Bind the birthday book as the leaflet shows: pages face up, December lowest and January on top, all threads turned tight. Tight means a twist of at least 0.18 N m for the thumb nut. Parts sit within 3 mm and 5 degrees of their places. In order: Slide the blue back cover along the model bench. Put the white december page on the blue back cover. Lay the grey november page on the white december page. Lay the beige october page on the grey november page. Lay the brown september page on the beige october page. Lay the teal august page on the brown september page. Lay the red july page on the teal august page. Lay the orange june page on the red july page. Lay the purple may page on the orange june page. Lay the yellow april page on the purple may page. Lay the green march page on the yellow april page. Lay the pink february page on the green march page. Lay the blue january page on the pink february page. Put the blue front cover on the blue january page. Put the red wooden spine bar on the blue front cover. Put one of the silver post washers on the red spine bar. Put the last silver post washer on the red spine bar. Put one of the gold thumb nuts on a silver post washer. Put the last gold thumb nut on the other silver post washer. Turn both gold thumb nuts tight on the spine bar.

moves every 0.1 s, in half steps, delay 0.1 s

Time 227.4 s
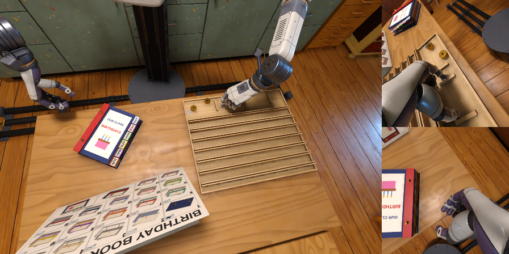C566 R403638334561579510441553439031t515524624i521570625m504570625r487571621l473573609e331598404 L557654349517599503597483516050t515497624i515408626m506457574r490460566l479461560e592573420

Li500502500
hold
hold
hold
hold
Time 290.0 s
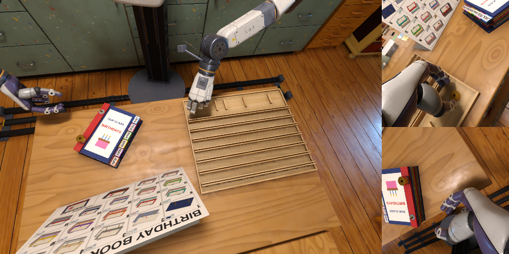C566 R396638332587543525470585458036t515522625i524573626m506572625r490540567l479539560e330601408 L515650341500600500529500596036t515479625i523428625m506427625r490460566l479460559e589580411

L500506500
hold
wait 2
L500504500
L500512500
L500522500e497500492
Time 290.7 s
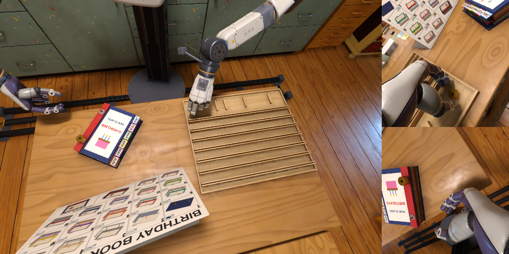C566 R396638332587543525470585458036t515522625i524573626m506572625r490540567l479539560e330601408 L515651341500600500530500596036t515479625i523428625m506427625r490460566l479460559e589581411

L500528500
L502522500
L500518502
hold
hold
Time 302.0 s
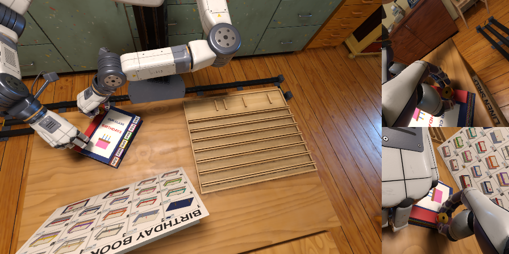C566 R417646301499600500577501436018t515531624i524563625m506564624r490540559l479540554e357606384 L428646329500600500593500536031t515476624i524431625m507430625r490459564l478460558e530596360

R500498498500606500500 L500498498500426500500r500501501
R498498498498598500500m500493498r499501498l500501498 L500500498500454500500
R500498498500580502500
R498498498500548502500
Rr500502499
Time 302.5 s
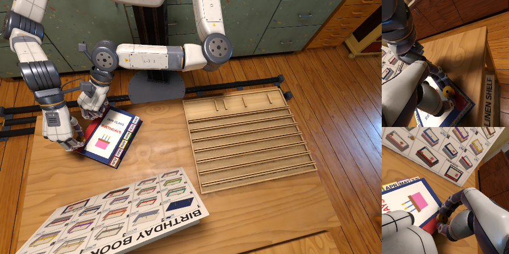C566 R417646301501600500503500400018t515531624i524563625m506564625r490542556l478541551e365617387 L428645329499600500564501576031t515476624i524431625m507430625r490460566l478460559e526604362

hold
R500498500500500500500
hold
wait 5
Rt501512497i499494498m500495498 L498500498t500493500i500506500m500507500
R500496498500494500500t500503499i500498499m500498499 L498500496500502500500t500498500i500499500m500501500
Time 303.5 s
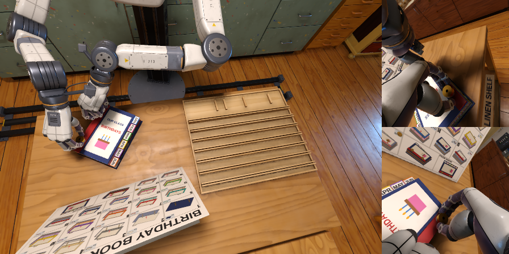C566 R417646300500600500495500400017t515531624i524563625m506564625r490543556l478542551e366618387 L428646329500600500565500576031t515476624i524431625m507430625r490460566l478460559e526604362

R500496498500476500500t500499500i500501500m500501500 Lt501492498i500502499m500503499r500500499l501500499
R500498498500454500500t500497500i500504500m500504500 L500498498500502500500t500501500i500504500m500505500r500500501l501500501
R500500500500428500500t500497500i500505500m500505500 L500500498500504500500i500509500m500504500r500500501
R500500500500412500500 L498500498500510500500i500507501m500504501
R500502500500406498500r500499502l500499501 L500500500500540500500t500499500i500499500m499500500
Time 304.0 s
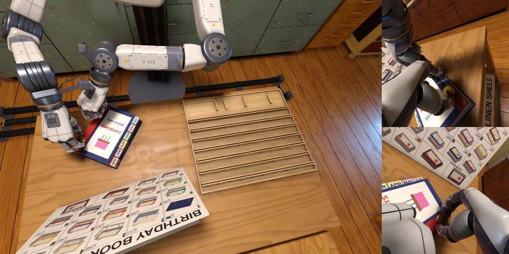C566 R417645300499600500525500403025t514527624i524566625m506567625r490543556l478542551e362615388 L428645328500600500566500575022t515473624i524437625m507437625r490460566l479461560e526604362

R500502500502408498500t501499500i500501500r500498504l500499504 L500502502500572500500t501491498i499500499m500503499r500500498l500500499e523462490
R500500500500412498500t501499500r500497505l501498506 L502500502500588500500t501485496i499503498m500505497r500500497l500500497
R502500500500418498500r500499506 L502498500500592500500t501482495i499508498m500508497r500500497
R502502502500420500500t500499500l500500502 L500498500500592502500t500484495i499509497r500500497l500500497
R500500502500420500500r500501503l500500502 L500498502500592502500i498510497m499509497r500500497
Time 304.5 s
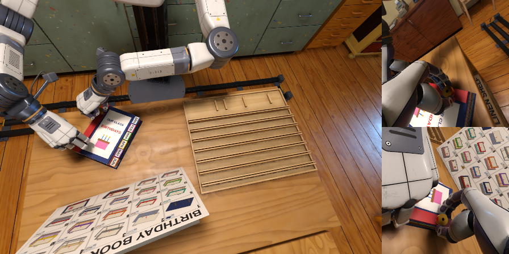C566 R418645300500600500586500449028t515525624i524569625m506569625r490540561l479539556e362608383 L428646328501600500596499527018t516470624i524436625m506438625r490460564l479460558e529597359

R500498500500418500500r500500502 L500498502500594502500r500500497l501500498
R500498500500426500500r500500502 L500500502500600500500r500500497l501499498
R502500500500436500500l500500502 L500500502500610500500r500500497l500499498e400478485
R500500502500454500500r500499501 L500498502500616500500t500488497i499508498m500507497l500500498
Rr500499501 L500498502500612500500t500485496i499509498r500499497l500500498
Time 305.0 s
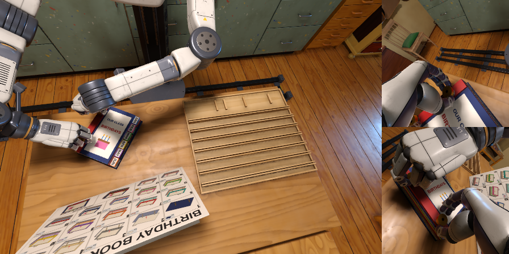C566 R418645300500600500599500513029t515525624i524569625m506569625r490541565l478539558e377597372 L428646328500600500583500444017t516470624i523437625m505439625r490460560l479460554e513595357

L500498504500584500500t500487496i499508498l500499498
L500498502500540498500t500485496
Lt500483495i499508497r499499499l500499499
R502500500
L502498500498500500500t500489497i500505498m501504498r500499499
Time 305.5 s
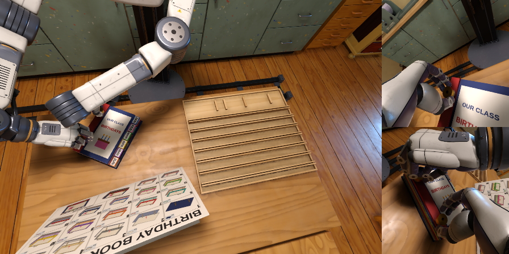C566 R418645300500600500598500522029t515524624i524569625m506569625r490540566l478539560e381595370 L428646329500600501538501408017t515471624i523438625m505440625r490459557l478459552e493591357

Lm501505498r500498499
hold
hold
hold
L502498502
hold
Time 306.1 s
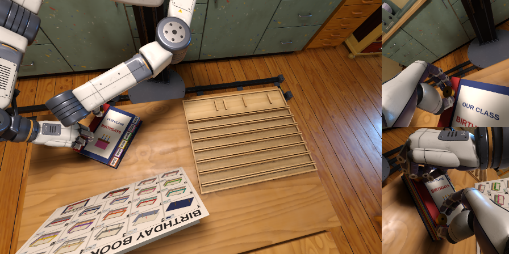C566 R418645300500600500598500522029t515524624i524569625m506569625r490540566l478539560e381595370 L428646329499600500538500408018t515471624i524437625m506439625r490457556l478458551e494591357

hold
Rt500501500 L502498500t500490497
Rt500510500i500490500m500490500 Lt500495499i499503499m500503499
R498500500t500505499i499499500m500499500 L502498502500492500500t500501500i500499500m500499500
R498500500500502500500t500503500i500498500m500497500 L502498500500464500500t500502500i500498500m500498500
R500500500500504500500i499498500 L502500500500434500500t500504500i500496500m500496500e580514493
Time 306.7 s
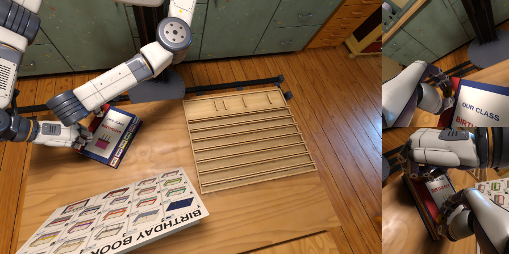C566 R417645300500600500598500522020t515529625i524564625m506564625r490540566l478539560e381595370 L428646329500600500540500408019t515472624i524437625m506438625r490457556l478458551e495591357

Rt501509498i499493499m500495499r500500499l501500499 L502500500500412500500t500504500i500495500m500496500
R500498502500508500500t502516496i499491498m500492498r500500497l501500497 L500500500500402500500t500502500i500497500
R500500500500534500500t502519494i499491497m500492497 L500500500500398502500m500496500r500501501l500500501
R500500500500564500500t502516495i499493498m500494498r500500497l501500497 L498498500500398502500r500502502e591502510
R498500500500586500500t502514496m500495498r500500497l501500498 L498498502500402502500i500499500r500503503l500502504
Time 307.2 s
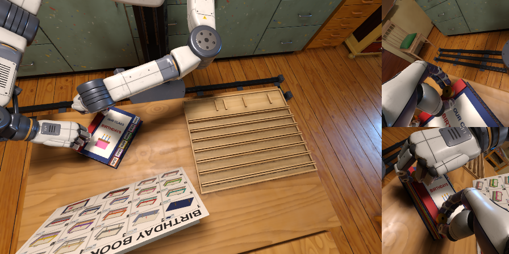C566 R417645300500600500599500511017t514530624i524563625m506562625r490540563l479539557e377598372 L428646328501600500591499459028t515476624i524432625m507433625r490457556l478458551e518595357

R500500500500596500500t502513496l500500498 L498498502500408502500r500501506l501502505e553502511
R502500500500602500500t503515496i499492498m499494498r500500497l500500498e459566558 L500500500500410502500r500500504e530544523
R502500500500608500500t503517495i499491497m499493497l500500498e501584556 L500500500500406502500r500500503l500500503e507574532
R500500500500614498500t503518494r500501497l500501498e522580546 L500502498500406500500r500500502l500500502
R500500500500616500500i498491497l500501498 L500500498500410500500r500500502
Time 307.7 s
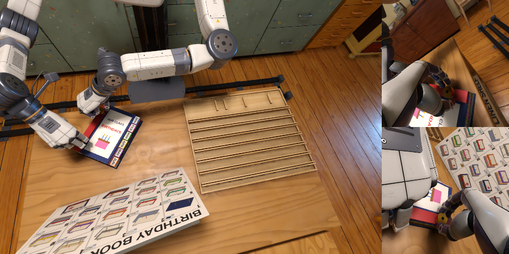C566 R417645300500600501575501433017t514530624i524563625m506562625r490540559l479540554e364615386 L428646329500600500592500540030t515476624i524431625m507430625r490459562l478460557e529602362

R500500498498610500500l500501498 L500500498498434500500r500500502l500500501
R500500498498596502500r499501499 L500500498498466500500r500500502l501500501
R502498498500566502500 L500500498r500500502
R502498498500532502500
Rr500501499l500501499
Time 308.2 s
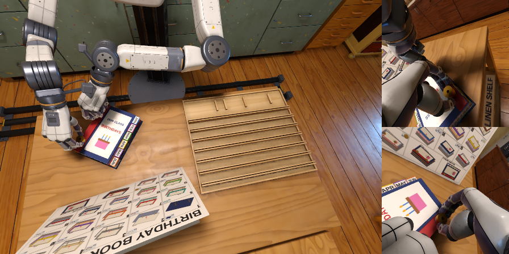C566 R417645300500600500499500400016t514530624i524563625m506561624r490541557l478541552e372624390 L428645328499600500564501577030t515476624i524431625m507430625r490460565l479460559e526607363

Rt503516495i499492498m500495498
R500498500502500500500t503514496i499493498m500496499r500501499
Rt503513497r500501499
hold
R500500500
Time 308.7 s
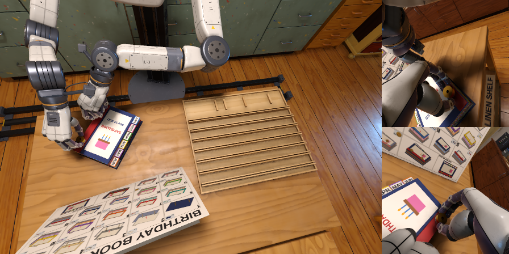C566 R417645300500600500495500400017t515530624i524563625m506562625r490542556l478542551e373624389 L428645328500600500564500576030t515476624i524431625m507430625r490460566l479460559e526607363

hold
L500502502
R500502500
L498502500
hold
hold
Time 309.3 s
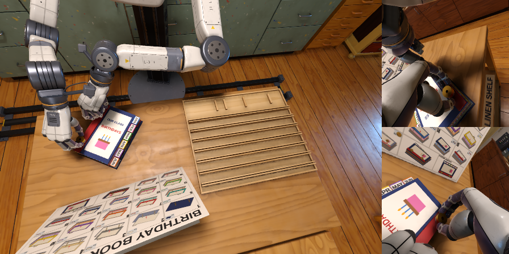C566 R417645300500600500495500400017t515530624i524563625m506562625r490543556l478542551e373624389 L428646328500600500564500576030t515476624i524431625m507430625r490460566l479460559e525608363

hold
R502502500500498500500t501509498i499495499m500497499 Lt500493500i500506500m500507500
R504502498500494500500t500503500i500499500m500499500 L502500498500502500500t500498500i499500500m500501500
R504502498500476500500t500499500i500501500m500501500 L502500498500504500500t501492499i499503500m500504499r500500499l500500499
R502502500500454500500t501497500i500504500m500504500 Lt500501500i500504500m500506500r500500501l500501501
R502502500500428500500t501495500i500506500m500506500r500500501 L500500498500502500500i500504500m500505500
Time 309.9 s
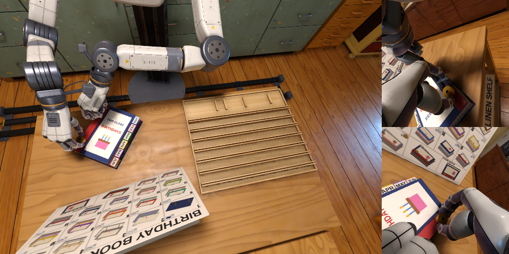C566 R418645300500600500506500400020t514529625i524565626m506563625r490543556l478542551e372624389 L428646328500600500566500575022t515471624i523434625m507434625r490460565l479460559e526607363

R500500500500410500500t501494500m500507500r500497503l500499501 L500500500500510500500i500504500m500499500r500500501
R500498500500404500500t500497500i500502500r500498506l501498505 L500502502502544500500t500496499i500501500m500502499
R500498500500404498500m500502500r500499504l500498504 L500502502502580500500t501489498i499504499m499506498r500500497l500499498
R500498498500410498500r500500506l501499506 L502500500500594500500t501483496i499507498m499509497l501500497e517452482
R500500498500416498500m500499500 L500500500500594502500t501482495i499508497m499510496r500500497l501500497e502438476
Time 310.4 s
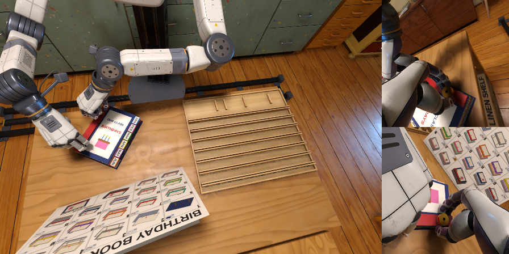C566 R418646300499600500575501434031t515524625i524569626m506570625r490541561l478540555e365617387 L428646328500600500589499546019t516471624i523437625m506437625r490460565l479461559e528605362

R500500500500420498500r500500504l501500504 L500500500500592502500r500500497l501500497
R500500500500420500500l500500502 L500500500500592502500t500484495i499508497r500500497
R500500500500420500500 L500500500500594502500r500500497l500500498
R502498500500426500500 L500500500500602500500t499484495r500500497l500500498e418490485
R500500500500438500500 L500500502500610500500
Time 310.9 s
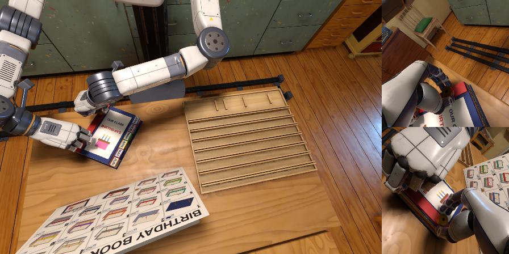C566 R418646300500600500600500499031t515524625i524569626m506569625r490540566l479539559e374605376 L428646328500600500594500467017t516470624i524438625m505438625r490460560l479461555e522597358

R500500500500460500500 L500500502500614500500r500499497l500499498
L498500502502610500500
L498498504502576498500
L498498504500534498500i499507498r499499499l500499499
Lt499485495i499505499m501508497
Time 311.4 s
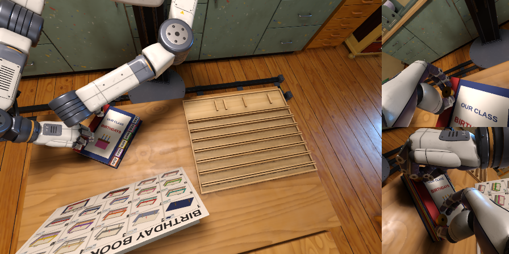C566 R418646300500600500597499522031t515524625i524569626m506569625r490540566l479539559e383596370 L428646329499600500540501408017t516470624i524438624m505438625r490459557l479460552e496592357

Lt499484495i499506499l500499499
Lt499489497i499504499m500506498r500499499l500499499
R498500500t500507500i500494500m500491500 Lt500493498i500502499m500504498
R496500500m500490500 L498500500t501499500i500500499m499501500r500500501l500501500
R494498501500502500500t500507500i500494500m500495500 L498500500500486500500t501501500i500498500m500499500r500501501l500501501
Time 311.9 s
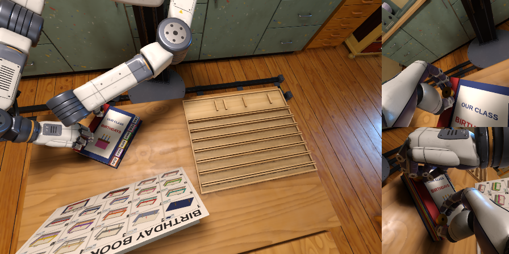C566 R418646300500600500598500522024t515526625i524566626m506565625r490540566l479539559e383596370 L428646329500600500539500408019t514471624i524438625m506437625r490458556l478458551e494591357

Rt500502499i500496500m500499500 L498500500500454500500t501503500i500496500m500496500e551508491
R498500500500504500500t501507497i499496498m500497498 L500500500500426500500t500504500i500495501m500495500
Rt501513496i498492497m500492496r500500497l500500497 L500500500500408500500i500496500
R500500500500514500500l501500497 L500500500500400500500t500501500m500497500r500500502l501500502
R500498500500542500500i499493498r500500497 L500500500500398502500i500498500r500502503l501502503e599510509
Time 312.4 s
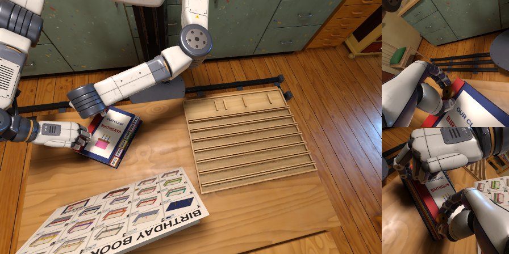C566 R417646300500600500598500519018t515530624i524564625m506562625r490540564l478539558e382597371 L428646329501600500580499440028t515476624i524433625m506432626r490459557l478459552e509594356

R500498500500572500500t502512497m500494498r500500497l501501498 L500500500500400502500r500501506l501501505
R498498500498590500500l500500498 L498500500500404502500
R498500500498598500500r500500497l500500498 L498500502500408502500l500500503e545518514
R500500500500606500500t502513496i499493498r500500497l500500498 L498500502500408502500r500500502e523560528
R500500500500610498500t502516495i498491497m499492496l500501498 L500500500500406502500r500500502l500500502e503576532
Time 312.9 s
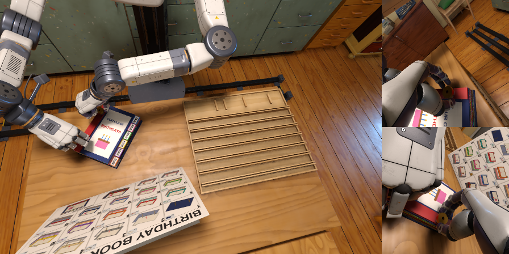C566 R417646300499600500588501452017t515530624i524564625m506562625r490540560l479540554e368612382 L428646329500600500598500521029t515475624i524431625m506431626r490460564l478461558e528596359

R500500500500610498500t503517494i498490497m499491496r500501498l500501498 L500498498500408500500r500500502
R500500500500612500500r500501498l500501498 L500500498498416500500
R500498498500602500500m500492497 L500500498498444500500
R500498498500590500500t502517495r499501499l500501499 L502500498500474500500
R500498498500560500500
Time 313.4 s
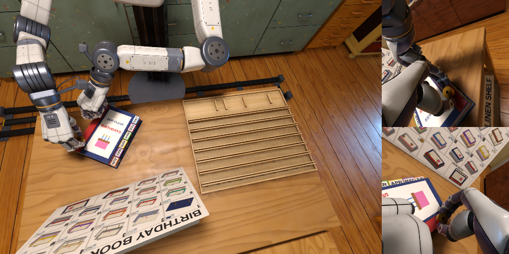C566 R417646300500600500514500401016t515530624i524563625m506560624r490541557l478541551e367621389 L428646328499600500565501576029t515475624i524431625m506431626r490460566l478461559e525609364

L500502500500500498500
R500498500m500494497r500502499
hold
Rt503517495i499492498m500494498
Rt501509498i499495499m500497499 Lt500495500i500509500m500506500
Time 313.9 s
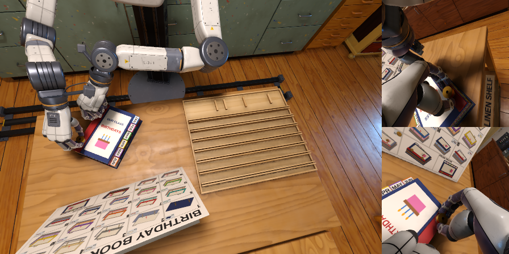C566 R417646300500600500495500400017t515530624i524563625m506560624r490543556l478542551e371623389 L428646328500600500564500577029t515475624i524431625m506431626r490460566l478461559e525609364

R502498500t500502500i500499500m500499500r500499500 L500500500500502500500i500510500
R502500500500490500500t500498500i500502500m500501500 Lt500495500i500505500m500506500
R502500502500470500500t500497500i500504500m500504500 L502500500500502500500t500501500i500500499m500506500
R502500502500446500500t500495500i500506500m500507500r500499502l500499501 L502500500500502500500t500494499i499504499m500502499
R502500502500422500500t500496500m500508500r500497503l500500503 L500500500500504500500t501487496i499508498m500504497r500500497l501500498
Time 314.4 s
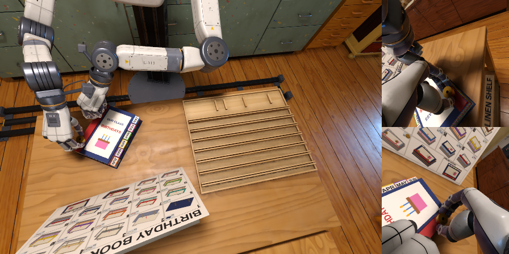C566 R417646300500600500509500400023t514527624i524566626m506564625r490542556l478542551e370622389 L428646328500600500565500576021t515473625i524436625m506438626r490460566l478461559e525609364

R500500500500406500500t501498500m500506500r500499506l500499504 L500500500500518500500t501486496i499509498m500504497
R498500498500402500500m500502500r500499504l501497504 L500500502500554500500i499509498m500506498r500500497l501500497
R500500498500404498500r500500503l501498504 L500500502500586500500r500500497e523462486
R500500500500410498500r500500502l501499504 L500500502500596500500t501487496i498510497l500500498e516436475
R502500502500418498500r500500502 L500500500500594500500t501485496m500507497r500500497l500500498e498436474
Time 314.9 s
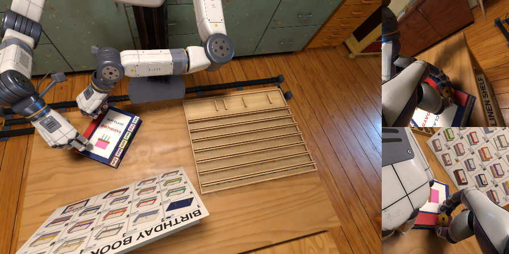C566 R418646300499600500578500438031t515524624i524570626m506570625r490540562l479539557e364615386 L428646328500600500591500542017t515470624i525438626m506438625r490460562l479460556e528605363

R500500502500422498500r500500502 L500500500500592500500t501483495i497511496m500508496r500500497l500500498
R500500500500420500500r500500502l500500501 L500500502502592500500l500499498
R502500500500420500500r500500502 L502500502502596500500r500499498l500499498
R502498500500428500500 L502500502502604500500r500499498l500499498
R500498500500444500500 L502500502500612502500
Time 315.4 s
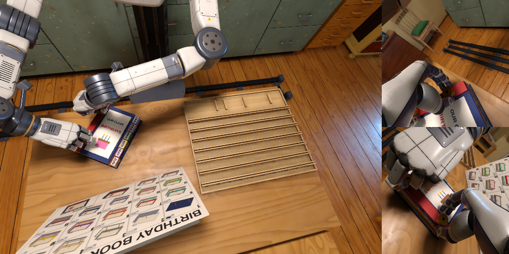C566 R418646300500600500600500503031t515524624i524570626m506570625r490540565l479539559e374604376 L428646329500600500592500461017t515470624i524438626m506438625r490460558l478459553e520597358

R500498500500468500500 L500500502500614502500
L500500502500602500500t501485496i499510497m500506498r500499499l500499499
L500498502500564498500t501483495m500507498
Lt501482494i498511496r499499499
L502500502498504500500i498510497r499498499
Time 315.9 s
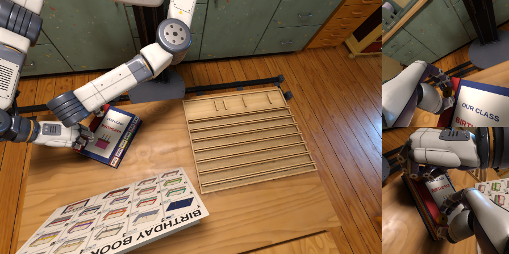C566 R418646300501600500597499522031t515524624i524570626m506570625r490540566l479539560e382596370 L428646329500600501538501408017t515471624i525439625m506439625r490459556l478458551e494592357

hold
hold
hold
hold
R498500502t500507500i499494500m500493500 L498498500498498498500t501487497i498507498m500505498
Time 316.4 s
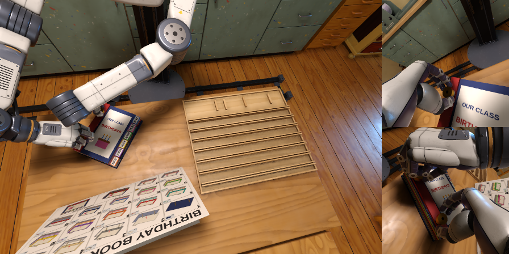C566 R418646300500600500598500522031t515524624i524570626m506570625r490540566l479539560e382596370 L428646329499600500538501407017t515471624i525439626m506439625r490457556l478458551e494592357

R496500502500502500500t500511500m500489500 L498498500498492498500t500496499i499502499m500501499e508494495
Rt500505500i500494500m500493500 L498498500500464498500t500501500i500499500m500499500
R500500500500502500500t500499500i500494500m501500500 L498500498500434500500t500503500i500497500m500496500
R500500500500502500500t501507498i500496499m500496498 L500500498500412500500t500505500i500494500m500494500e600524499
R500500500500508500500t501515496i499494498m500493497r500500497l500500497 L502500500498404500500t501505500i499492500m500493500r500501502l500500503
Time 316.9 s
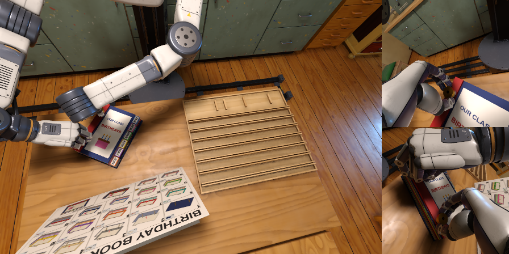C566 R417646301500600500598500521020t515528625i524563626m506564626r490540566l479539560e381597371 L427646329501600500565499424022t514474624i525436626m507436625r490457556l478458551e501593356

R498500500500534500500t501516495l501500497 L500500500498398502500i499495500r500502506l501502505
R498500500500564502500t501514496r500500497 L500500500498398502500t500499500m500498500r500501504l501503504
R500500500500588500500t502514496i499494498m500493497r500500497l501501497 L500500500500400502500r501503504l501502504e575494509
R500500500500600500500m500492497 L498500500500404502500r500502504l500501504e555506513
R500500500500606500500t502514496i498493498r500500497e455562560 L498500502498408502500l500500503e526550526
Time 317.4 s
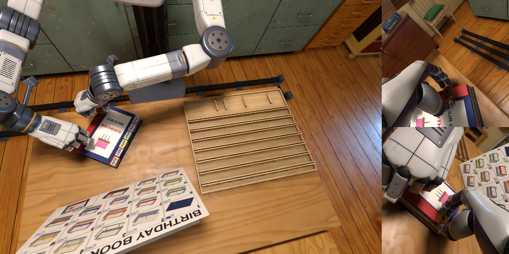C566 R417646301499600500596501473017t515530624i524563626m507563625r490540561l479540555e371607378 L428646329501600500600499501031t515476624i524430626m507430625r490460562l479461557e525596358

R500500500500612500500t502517495i498492498m499491497r500500497l500500498e485566554 L500502500498404502500r500500502e505578534
R500500498498614498500t502519494i498491497m499490496l500500498 L502500498498406500500r500499501
R500500498498614500500r500501498l500500498 L500500498500412500500r500499501l501500501
R500500498500606500500r500501498l500501498 L498500498500438500500r500499501
R500500498500594500500 L500500498500470500500r500500501
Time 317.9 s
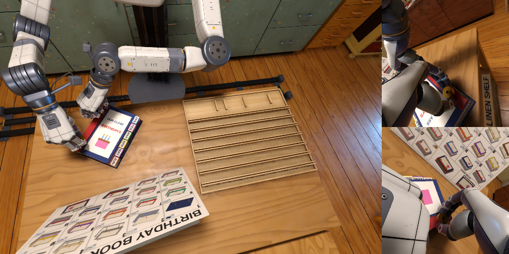C566 R417646301500600500532500405017t515530624i524562625m506562625r490541558l479540552e366621390 L427646329500600500570500572030t515475624i524430626m507430625r490460565l479461560e526608364

R500498498500564500500r499501499 Lr500500501
hold
R498500498500506502500
Rt503520494r500502499l500501500
hold
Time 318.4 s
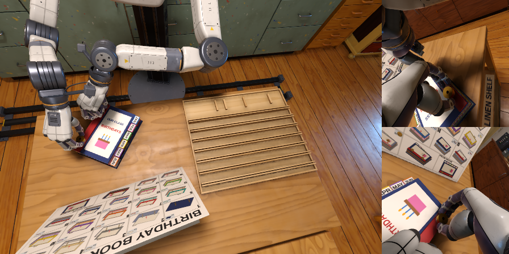C566 R417646301500600500495500400017t515530624i524562625m506562625r490541557l478541551e373624390 L428645329500600500565500576030t515475624i524430626m507430625r490460566l479461560e524609364

Rt502513496i499494498m500494498r500501500 Lt500495500i500507500m500508500
R500498500t500503500i500499500m500499500r500499500l500499500 Lm500511500
R500500500500492500500t500498500i500502500m500501500 L498502498500502500500t500495500i500507500m500505500
R502500500500472500500t500497500i500504500m500503500r500499500 Lt500499499i500502499
R502500500502448500500t500495500i500506500m500506500r500499501l501500501 L498500500500502500500t501491497i499504498m499503498r500500499l500500499
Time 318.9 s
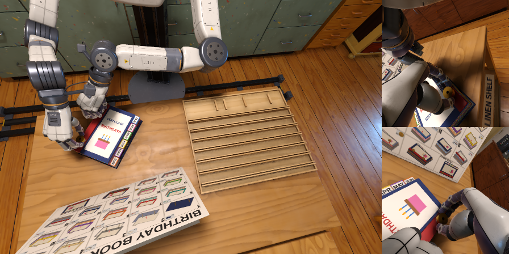C566 R417646301500600500499500400021t515528625i524564625m506564625r490542556l478541551e373624390 L428646328500600500565500576021t515473625i524437626m507437626r490460566l479461560e524609364

R500500500502422500500t500495500m500506500r500498503l501499504 L500500500500504500500t501484495i499507497m499506497r500500497l500500497
R500500500500408500500t500497500m500504500r500499506l500499503 L500500500500516500500t501486497i499506499l501500497
R498500500500402498500m500501500l500499505 L500500500500550500500t501487497r500500497
R500500500500404498500r500500503 L500500500500584500500t501485496i499506498m500506498r500500497l501500497
R500500498500410498500r500500502l501499504 L500500500500596500500t500488497i499505498m500505498e516440476
